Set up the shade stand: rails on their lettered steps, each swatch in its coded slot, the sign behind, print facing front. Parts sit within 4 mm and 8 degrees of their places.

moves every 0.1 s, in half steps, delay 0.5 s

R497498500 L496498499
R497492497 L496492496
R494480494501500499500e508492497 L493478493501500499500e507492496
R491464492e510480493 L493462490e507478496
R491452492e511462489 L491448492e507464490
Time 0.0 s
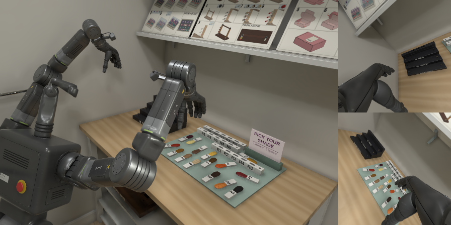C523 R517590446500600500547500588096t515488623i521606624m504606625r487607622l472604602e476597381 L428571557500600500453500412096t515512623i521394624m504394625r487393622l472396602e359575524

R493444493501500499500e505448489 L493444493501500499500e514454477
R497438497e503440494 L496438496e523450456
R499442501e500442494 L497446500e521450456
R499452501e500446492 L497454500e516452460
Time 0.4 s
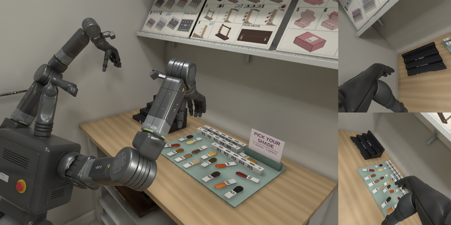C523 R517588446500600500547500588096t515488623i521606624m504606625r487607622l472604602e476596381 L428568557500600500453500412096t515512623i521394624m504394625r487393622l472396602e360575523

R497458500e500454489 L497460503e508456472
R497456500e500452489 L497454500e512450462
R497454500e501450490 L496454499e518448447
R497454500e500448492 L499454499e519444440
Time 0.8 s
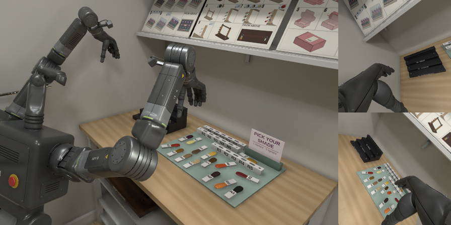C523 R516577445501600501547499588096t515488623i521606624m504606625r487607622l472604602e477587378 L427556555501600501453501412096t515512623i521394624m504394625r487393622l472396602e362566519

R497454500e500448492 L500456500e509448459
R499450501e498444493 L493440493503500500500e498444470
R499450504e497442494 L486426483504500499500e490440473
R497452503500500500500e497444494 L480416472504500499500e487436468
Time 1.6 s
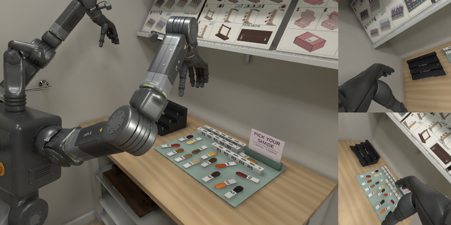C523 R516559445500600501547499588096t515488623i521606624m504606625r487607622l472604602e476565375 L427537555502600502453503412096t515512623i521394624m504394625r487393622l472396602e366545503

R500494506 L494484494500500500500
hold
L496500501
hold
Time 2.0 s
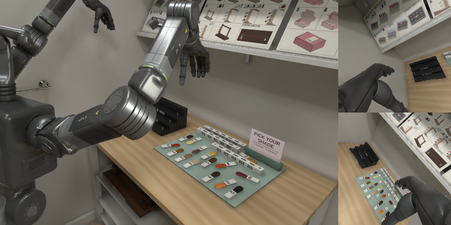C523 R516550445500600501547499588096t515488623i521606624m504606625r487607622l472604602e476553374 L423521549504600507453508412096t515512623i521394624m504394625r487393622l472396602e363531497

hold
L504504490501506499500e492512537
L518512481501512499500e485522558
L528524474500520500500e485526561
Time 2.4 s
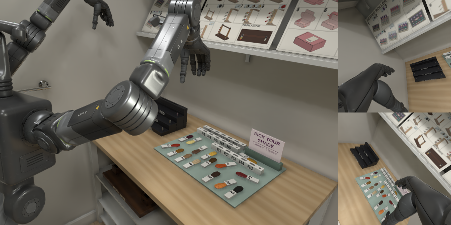C523 R517550446499600500547500588096t515488623i521606624m504606625r487607622l472604602e476550374 L423518548504600506453507412096t515512623i521394624m504394625r487393622l472396602e362527495

L539530466500526500500e491520541
L550540454500534500500e496520535
L560544447500538500500e500516520
L560544447500540500500e504512513
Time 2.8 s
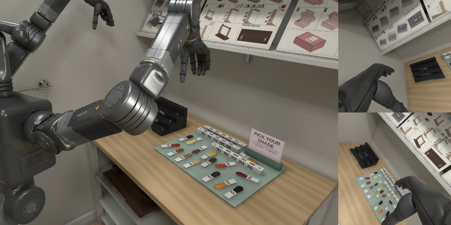C523 R517549446500600500547500588096t515488623i521606624m504606625r487607622l472604602e476550374 L424518546504600507451508413096t515512623i521394624m504394625r487393622l472396602e361528497

L556540451497536500500e506510503
L546532458497530500500e510506498
L535524467499524499500e508504497
L524518478500518497500e508504500
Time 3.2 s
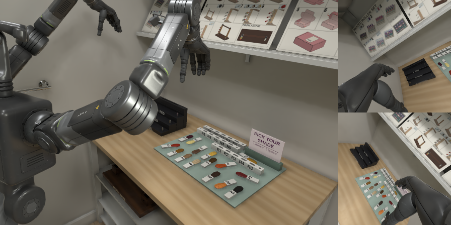C523 R517549446500600500547500588096t515488623i521606624m504606625r487607622l472604602e476550374 L433525539505600507435508424096t515512623i521394624m504394625r487393622l472396602e359533508

L514510486500512497500e506502497
Le506498497
L500498497
L497498500500500500500
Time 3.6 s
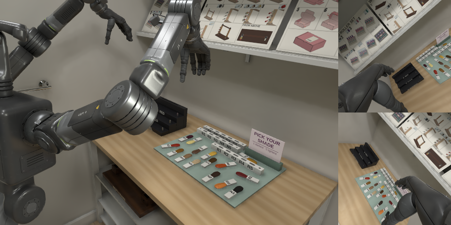C523 R517549446500600500547500588096t515488623i521606624m504606625r487607622l472604602e476550374 L445533530505600505419507441096t515512623i521394624m504394625r487393622l472396602e359535510

hold
hold
B499499503
B497496510
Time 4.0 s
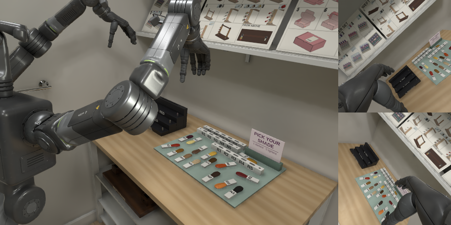C523 R517549446500600500547500588096t515488623i521606624m504606625r487607622l472604602e476550374 L448535528507600504415508447096t515512623i521394624m504394625r487393622l472396602e360535510

B494491522
B491486533
B488481544
B486477553
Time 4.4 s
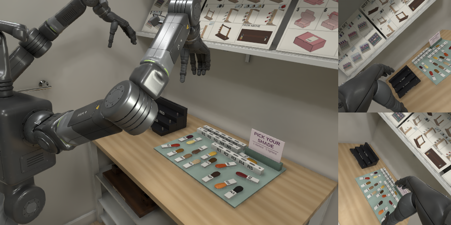C523 R517549446500600500547500588096t515488623i521606624m504606625r487607622l472604602e476550374 L448536528506600504415508447096t515512623i521394624m504394625r487393622l472396602e360535510

B484473563
B482471569
B481468575
B480467578
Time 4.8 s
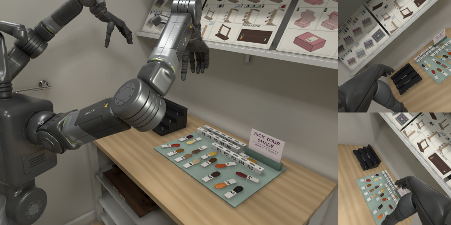C523 R517549453500600500540500592096t515488623i521606624m504606625r487607622l472604602e481550377 L443536530506600505419508441096t515512623i521394624m504394625r487393622l472396602e358535506

B480465581
B480466580
B480465580
B481468575
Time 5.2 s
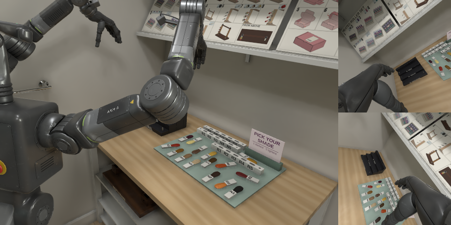C523 R518549471499600500522500598096t515488623i521606624m504606625r487607622l472604602e495550388 L430535532505600506432508427096t515512623i521394624m504394625r487393622l472396602e351535493

B482470569
B483473563
B485476556
B488481546
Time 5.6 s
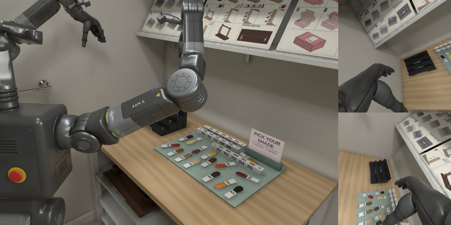C523 R513549492500600500499500600096t515488623i521606624m504606625r487607622l472604602e511550407 L413535531504600507451508413096t515512623i521394624m504394625r487393622l472396602e345535476

B491485537
B494490525
B497495513
hold
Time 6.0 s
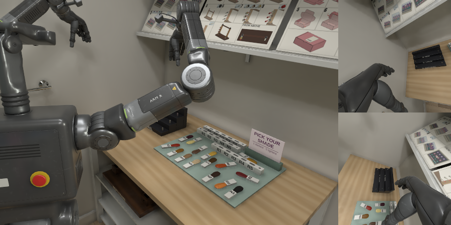C523 R505549509500600500479500598096t515488623i521606624m504606625r487607622l472604602e520550426 L400535527502600508469508405096t515512623i521394624m504394625r487393622l472396602e344535459

hold
hold
hold
hold
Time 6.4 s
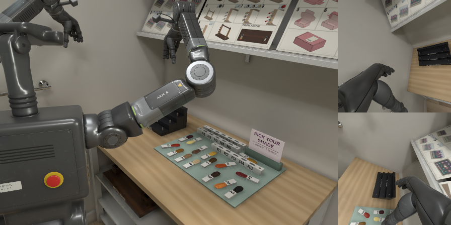C523 R500549517500600500470500595096t515488623i521606624m504606625r487607622l472604602e524550437 L394535525501600508478508403096t515512623i521394624m504394625r487393622l472396602e345535450

Rm500498500
Ri498500500m500481499r500489501l500498501
Ri496500500m500456485r500458494l502476507
Ri495500500m502445462r502437467l506446496
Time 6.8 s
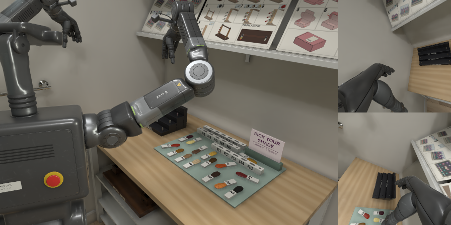C523 R500549517500600500469500595096t515488623i521606624m504606625r487607622l472604602e524550438 L393535525501600508479508403096t515512623i521394624m504394625r487393622l472396602e345535450

Rm502460457r503450448l507439468
Ri498500500m502483470l505462455
Rl501490465
Rm500499494l500501487
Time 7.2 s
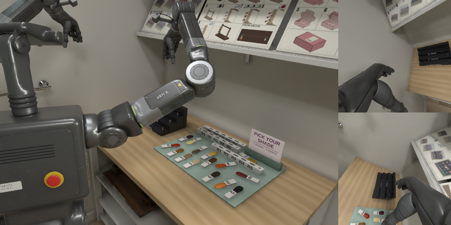C523 R500549517500600500469500595096t515488623i520606624m504593625r487599622l472602603e524550438 L394535525501600508479508403096t515512623i521394624m504394625r487393622l472396602e345535450

Ri500499500m500500495r500501495l500501494
R504504493500502500500t500506501i500494501
R517516486501508499500t500511501i500489501
R535534475503516500500t500512501i500486501 L497498497
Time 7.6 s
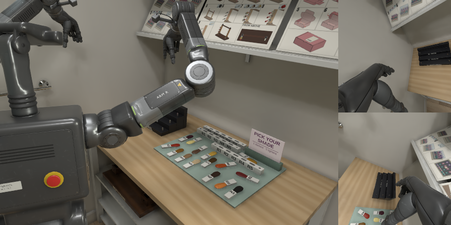C523 R500549517500600500469500595071t515488623i516605624m506544580r490539572l479537570e524550438 L394535525501600508479508403096t515512623i521394624m504394625r487393622l472396602e345535450

R555550467503526500500t500513500i500486500
R553548468501526501500t500512500i500487500
R535532478500520500500t500513500i500487500e519574515
R520518486501514499500t500513500i500488500e509552520
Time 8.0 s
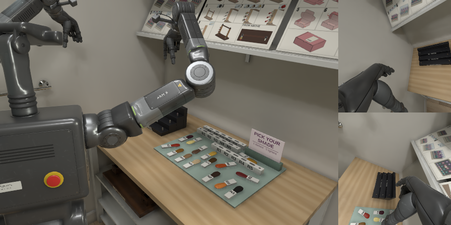C523 R501550517500600500470500596066t515491624i516601625m506544574r490540567l478539560e524550438 L393535525501600508479508403096t515512623i521394624m504394625r487393622l472396602e345535450

R514514488500510497500t500511500i500495500e506546517
R514514488500510500500t500508500i500495500e503546523
R517516488500510500500t500503499i500494499r500500499l500500499
R515512490501510499500t501517496i502478495m500500497r500500497l501501498e500540523
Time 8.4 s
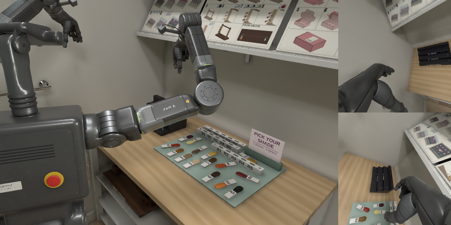C523 R511559512499600502485498599041t515508624i516583625m506544574r490540566l479539560e530565436 L394535525501600508479508403096t515512623i521394624m504394625r487393622l472396602e345535450

R514510491500510497500t500499500i499500500m501500500r499500500l501500500e504514493
R515512487499512499500t501513498i501490498m500500499r500500499l500500499e511496457
R515516487500510500500t499493502i498511502m500500502r500500502l500500501
R529524481503518500500i499507501r500500501
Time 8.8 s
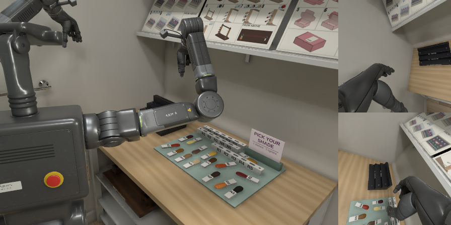C523 R514562510499600503493497600023t515520624i516573625m506543574r490540566l479539560e532575440 L393535525501600508479508403096t515512623i521394624m504394625r487393622l472396602e345535450

R552546470504534499500
R576568457506550500500
R587580448506558500500
R590582448507560498500
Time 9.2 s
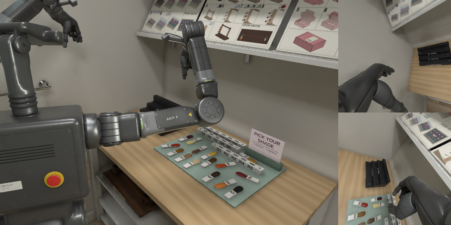C523 R518566508500600503501497600008t516530623i516562624m506543573r490540565l479539559e532580440 L393535525501600508479508403096t515512623i521394624m504394625r487393622l472396602e345535450

R588582449506560497500
R588582452504558496500e483516422
R584578454504552496500e485522441
R576570459504542496500e487522456
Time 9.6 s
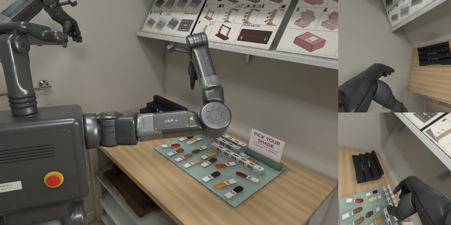C523 R529576502501600506526494596020t515522624i515571625m506543574r490540566l479539559e535578419 L393535525501600508479508403096t515512623i521394624m504394625r487393622l472396602e345535450

R563560464501532496500
R551546471500524497500
R532528481500516497500
R520518488501510499500
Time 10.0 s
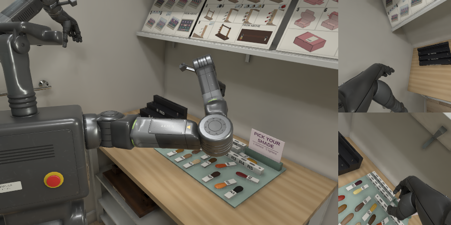C523 R548593492506600508562490578021t515522624i515571625m506543574r490540566l479539559e532580399 L393535525501600508479508403096t515512623i521394624m504394625r487393622l472396602e345535450

hold
hold
hold
hold
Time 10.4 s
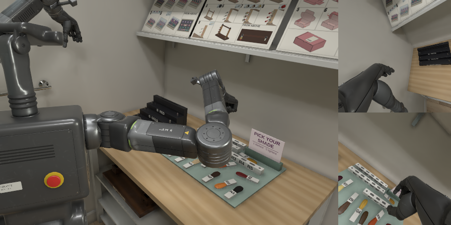C523 R560605485509599508576488563021t515522624i515571625m506543574r490540566l479539559e529583391 L394535525501600508479508403096t515512623i521394624m504394625r487393622l472396602e345535450

hold
R496496501
R494494503
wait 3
R506514500
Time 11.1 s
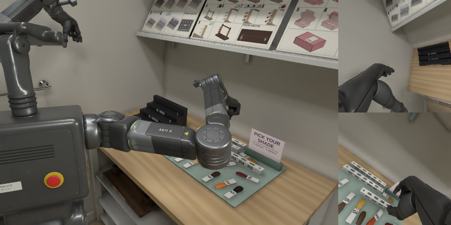C523 R562607484510599508578487561021t515522624i515571625m506543574r490540566l479539559e529583390 L393535525501600508479508403096t515512623i521394624m504394625r487393622l472396602e345535450

R516532501
R525556502
R535572504499500499500
R544590504e503526506
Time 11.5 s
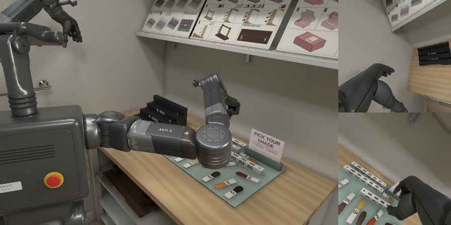C523 R562606485510599508578487561021t515522624i515571625m506543574r490540566l479539559e529583390 L393535525501600508479508403096t515512623i521394624m504394625r487393622l472396602e345535450

R548602505e504532510
R548604505500500500500e506530514
R544594504e506524517
R534576505e506520517
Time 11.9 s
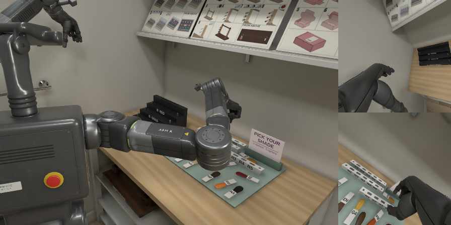C523 R565612485510599508578488561021t515522624i515571625m506543574r490540566l479539559e529585390 L393535525501600508479508403096t515512623i521394624m504394625r487393622l472396602e345535450

R524562507e504520515
R516540507
R509526506
R503510503
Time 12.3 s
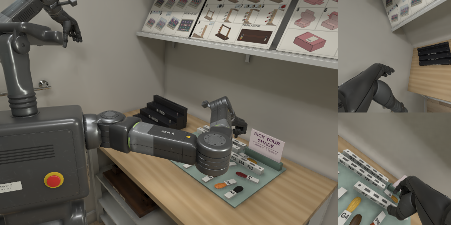C523 R574632486509599507578488561021t515522624i515571625m506543574r490540566l479539559e529590391 L394535525501600508479508403096t515512623i521394624m504394625r487393622l472396602e345535450

R499502501
hold
hold
R497510503500498500500
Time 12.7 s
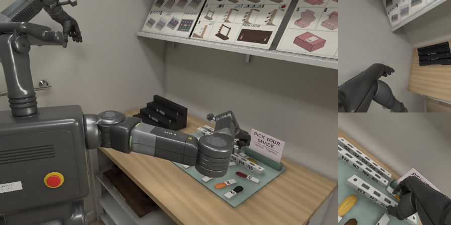C523 R580646487509599507578488561021t515522624i515571625m506543574r490540566l479539559e530593394 L393535525501600508479508403096t515512623i521394624m504394625r487393622l472396602e345535450

R497522503
R497526503
R499520501
R497514500
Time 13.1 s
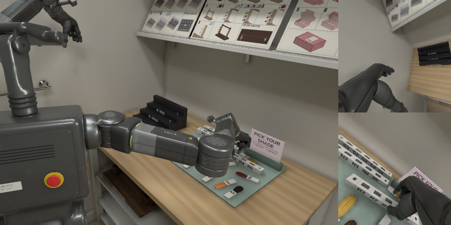C523 R581647488510599507578488561021t515522624i515571625m506543574r490540566l479539559e531594395 L393535525501600508479508403096t515512623i521394624m504394625r487393622l472396602e345535450

R497508500
R497508500
R499508501
R499506501
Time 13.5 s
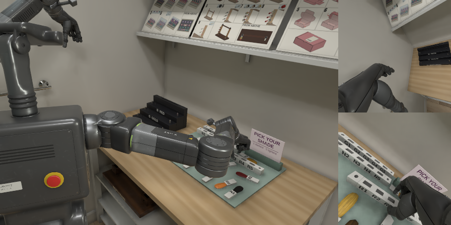C523 R581651488509599507578488562021t515522624i515571625m506543574r490540566l479539559e531594395 L394535525501600508479508403096t515512623i521394624m504394625r487393622l472396602e345535450

hold
hold
Rt500504500i500499500
Rt500506500i500493500
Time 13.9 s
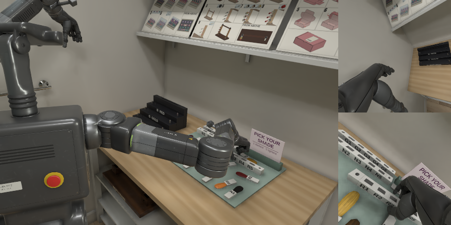C523 R581654488509599507578488562021t515522624i515571625m506543574r490540566l479539559e531595395 L393535525501600508479508403096t515512623i521394624m504394625r487393622l472396602e345535450

Rt500506500i500494501
Rt500505500i500496500
Rt500501500
Rt501505498i501495498m500500499r500500499l500500499
Rt501510497i501490497m500500497r500500497l500500497
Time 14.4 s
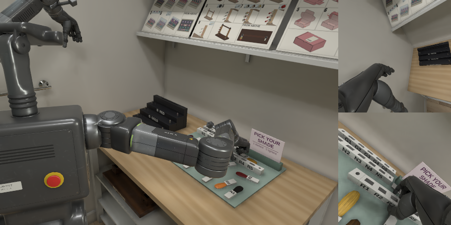C523 R581655488509599507578488562019t515523625i515571625m506543574r490540566l479539559e531595396 L394535525501600508479508403096t515512623i521394624m504394625r487393622l472396602e345535450

Rt501513497i501488497l501500497 L497500500
R497496500t501512497m500500497r500500497
R497494500i502489497m500500497r500500497l501501498
R497490500m500500497l501500498
R497484500m500500497r500500497l500500498
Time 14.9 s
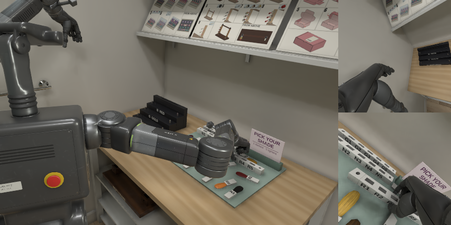C523 R581655488509599507578488562012t515527624i515566625m506543574r490540566l479539559e531595396 L394535525501600508479508403096t515512623i521394624m504394625r487393622l472396602e345535450

R497478500m500500497l500500498
R497474500m500500497r500501497l500500498
R497470500
R497474500m500500497r500501498l500501498
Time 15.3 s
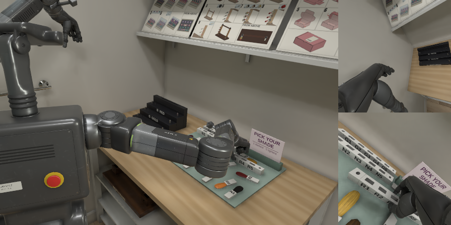C523 R581655488509599507578488562011t515529624i515565625m507544570r490540562l479540556e531595396 L394535525501600508479508403096t515512623i521394624m504394625r487393622l472396602e345535450

R497480500
R499486501
Rm500501499r500501499l500501499
hold
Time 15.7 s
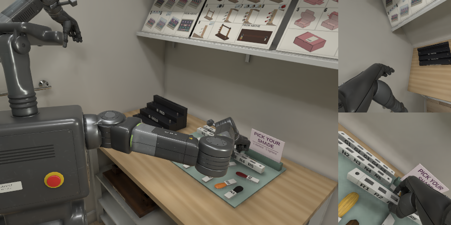C523 R581651488509599507578488562011t515529624i516565625m507544566r490540559l479540553e531594395 L394535525501600508479508403096t515512623i521394624m504394625r487393622l472396602e345535450

hold
R489484509r499502499
R479472522e504500513
R460466547501500499500e509502528
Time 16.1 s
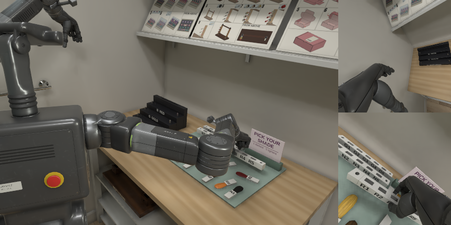C523 R581648488509599507578488562011t515529624i516565625m507544564r490541557l478541552e531593395 L394535525501600508479508403096t515512623i521394624m504394625r487393622l472396602e345535450

R440470570e513502546
R422472589500500497500e516498563
R415472599501500496500e517496578
R411472603e515492590
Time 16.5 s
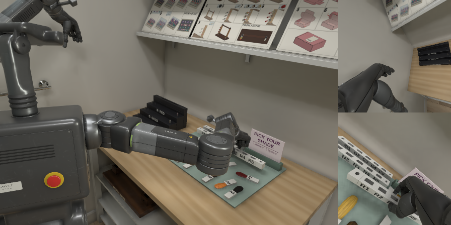C523 R580646489509599507578488562011t515529624i516565625m507545563r490543556l478542551e531593395 L394535525501600508479508403096t515512623i521394624m504394625r487393622l472396602e345535450

R410470605503500497500e510492602
R411470603503500497500e504490607
R409472602503500497500e499492608
R411468603504500496500e492488612
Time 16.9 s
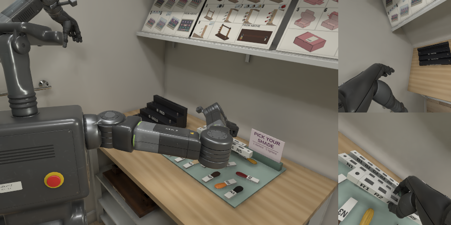C523 R568641503511599508577487562011t515529624i516565625m507545563r490543556l478542551e533593403 L394535525501600508479508403096t515512623i521394624m504394625r487393622l472396602e345535450

R411470603
R411472603501500496500
R411470603504500496500
R409470602504500496500
